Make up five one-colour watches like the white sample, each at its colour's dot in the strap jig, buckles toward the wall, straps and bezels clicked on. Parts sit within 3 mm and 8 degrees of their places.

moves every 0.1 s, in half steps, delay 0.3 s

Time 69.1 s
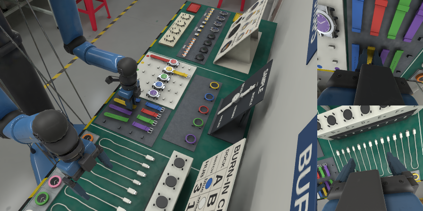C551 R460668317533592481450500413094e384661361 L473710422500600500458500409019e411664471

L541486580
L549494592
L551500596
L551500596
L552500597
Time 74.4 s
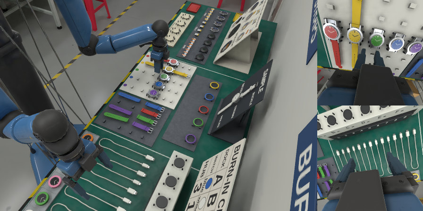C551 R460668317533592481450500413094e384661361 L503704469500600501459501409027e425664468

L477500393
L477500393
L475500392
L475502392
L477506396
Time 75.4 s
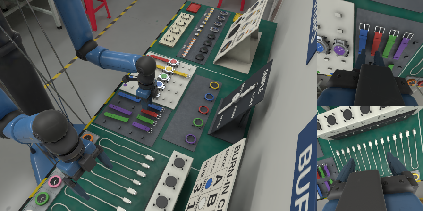C551 R460668317533592481450500413094e384661361 L491706415500600500458500409027e427663460

hold
L500502500
L498510499
L498518499
L498522499500498500500
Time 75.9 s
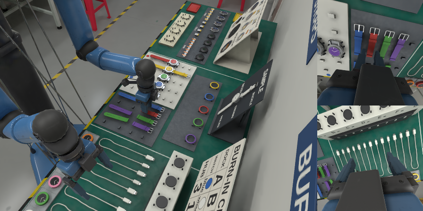C551 R460668317533592481450500413094e384661361 L491707414500600500458500409027e427663459

L500520500
hold
L500502500
L500500500500500500473
hold
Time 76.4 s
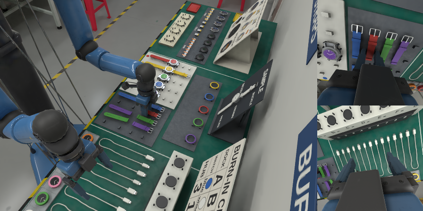C551 R460668317533592481450500413094e384661361 L491711414500600500459500409027e426663460

hold
hold
hold
hold
hold
hold
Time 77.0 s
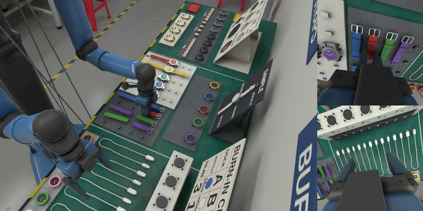C551 R460668317533592481450500413094e384661361 L491711414500600500459500409019e426663460

L500482500
L502466504
L515464525
L529472550
L540486571
L546496582
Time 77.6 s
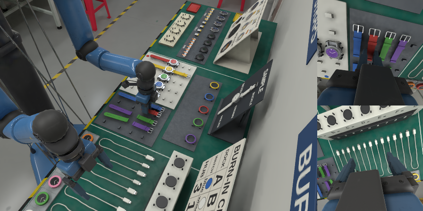C551 R460668317533592481450500413094e384661361 L492707415500600500458500409019e427663460

L550500585
L551500586
L551498586
L550498587
L548500586
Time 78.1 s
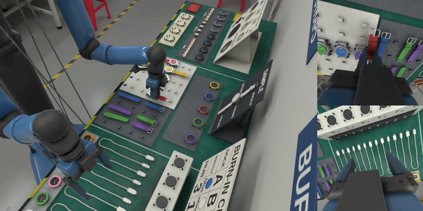C551 R460668317533592481451500413094e384661361 L503704435500600500459499409019e431663463

L550500585
L551500586
L551500586501502498500
L551498586
L550498585
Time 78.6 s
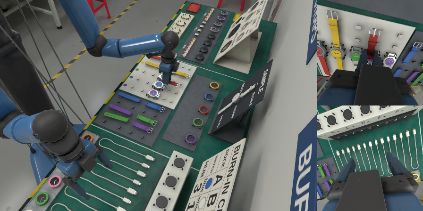C551 R460668317534592481451500413094e384661361 L517704459500600500459500409019e440661466

L550504585
L546510582
L538516565
L525522542
L510516519
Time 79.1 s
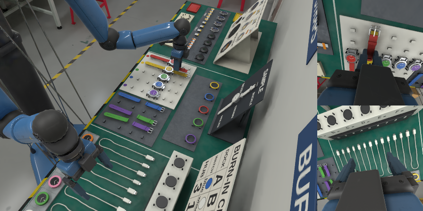C551 R460668317534592481451500413094e384661361 L530705483500600500458500409019e453655474

hold
hold
hold
L499502502
L499504504
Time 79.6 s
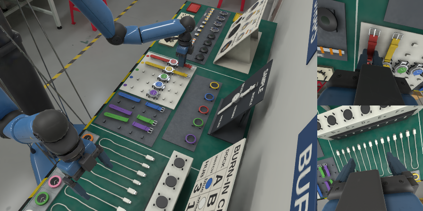C551 R460668317533592481450500413094e384661361 L535708491500600500458500409019e456654476

L500506503
L500508500
L498514499
L498520499
L500520500
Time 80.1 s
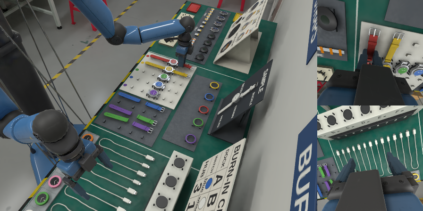C551 R460668317533592481450500413094e384661361 L535710492500600500458500409019e456654476

L500526500
hold
L497518500
L498506499
L498494499
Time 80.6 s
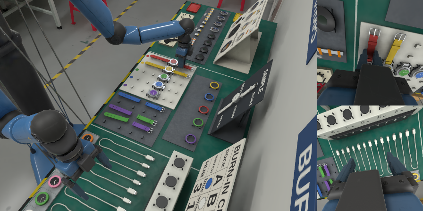C551 R459668316534592481451500413094e384661361 L535711491501600501458501409019e457653476

L498492499
hold
L497494500
hold
hold
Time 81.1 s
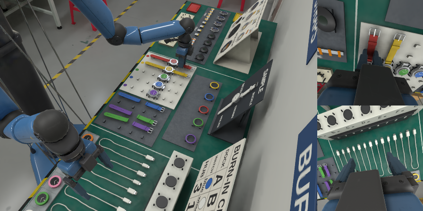C551 R460668317533592481450500413094e385661361 L535710491500600500458500409019e456654476

hold
L503504500500500500510
L501506498500500500508
L500504500
hold
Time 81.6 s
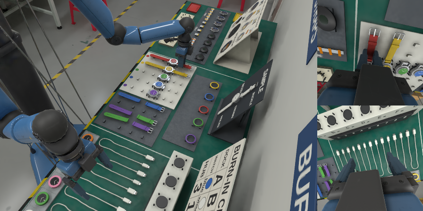C551 R460668317533592481450500413094e384661361 L535710491500600500458500409019e456654476

hold
hold
hold
hold
L500484500
L497470495
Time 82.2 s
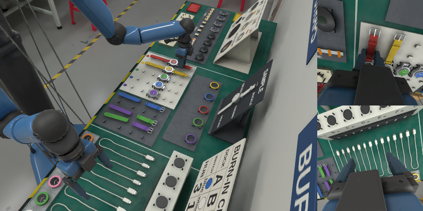C551 R460668317533592481450500413094e384661361 L535711491500600500458500409027e456654476

L483466470
L467472442
L454484421
L447496407
L445500403
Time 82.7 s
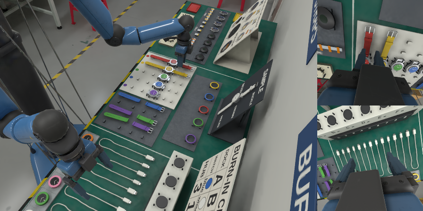C551 R460668317533592481450500413094e384661361 L531705485501600500458501409027e453656473

L447500404
L445502406
L444502405
L445500403
L446500402
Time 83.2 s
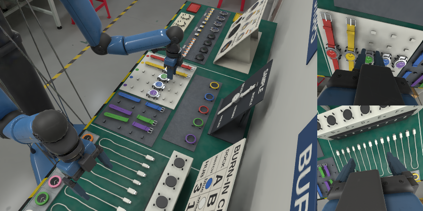C551 R460668317533592481450500413094e384661361 L517704459501600501458501409027e438661466

L445500403
L447500404
L447500404
L446500402
L445502403
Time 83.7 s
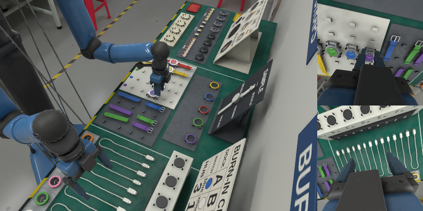C551 R460668317533592481450500413094e384661361 L502704432501600501458501409027e430663462

L447506407
L462510427
L475514451
L489510475
hold
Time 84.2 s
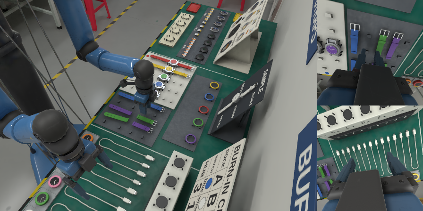C551 R460668317533592481450500413094e384661361 L488705408501600501458501409027e428663457

L500500500499500502500
hold
L498502499
L498510499
L499518502
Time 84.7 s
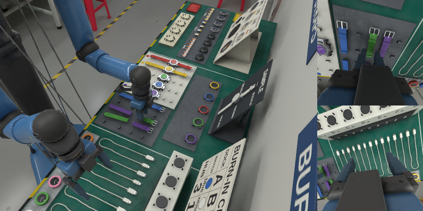C551 R460668317533592481450500413094e384661361 L487707405500600500458500409027e428663456

L499520502
L500518500
L500512500
hold
hold
